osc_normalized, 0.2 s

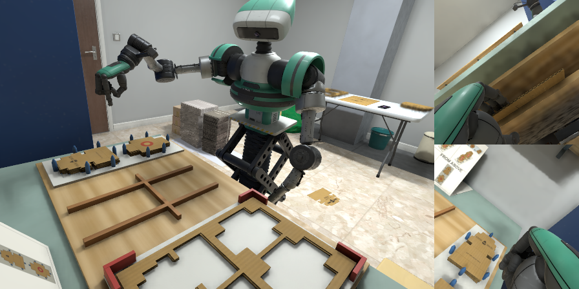R 647 -138 1065, 17 9 -98, 98 10 18, 0, tips 21 44 80, 17 48 124, 6 44 75, -10 40 67, -22 39 60. L 441 174 685, 99 -9 -13, -13 1 -99, 34, tips 15 -22 124, 21 -71 126, 4 -72 125, -12 -71 121, -28 -73 109. Base. Camera 944 633 1279, -66 -63 -41, -71 70 8

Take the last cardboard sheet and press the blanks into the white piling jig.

[0.000, 0.000, 0.000, 0.000, 0.000, 0.000, 1.00, 0.000, 0.000, 0.000, 0.000, 0.000, 0.000, 0.000, 0.000, 0.000, 0.000, 0.000, 0.000, 0.000, 0.000, 0.000, 0.003, -0.003, -0.002, 0.000, 0.000, 0.000, 0.59, 0.000, 0.000, 0.000, 0.000, 0.000, 0.000, 0.000, 0.000, 0.000, 0.000, 0.000, 0.000, 0.000, 0.000, 0.000, 0.000, 0.000, 0.000]
